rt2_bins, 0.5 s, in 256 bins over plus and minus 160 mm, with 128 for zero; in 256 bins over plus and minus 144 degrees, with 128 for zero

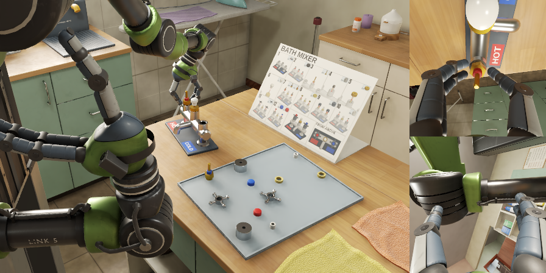R 76 -218 1464, -72 3 69, -69 2 -72, 126, tips 0 -75 146, 12 74 147, -12 74 147. L 307 709 971, 3 2 -100, -96 -27 -4, 34, tips 0 26 145, 12 -25 146, -12 -25 147. Base. Camera 220 -660 1666, 10 84 -53, 99 -11 0

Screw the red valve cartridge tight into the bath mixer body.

0 128 128 128 128 128 128 0 128 128 128 128 128 128 128 128 128 128 127 128 128 128 147 185 128 128 128 128 128 128 128 128 128 128 128 128
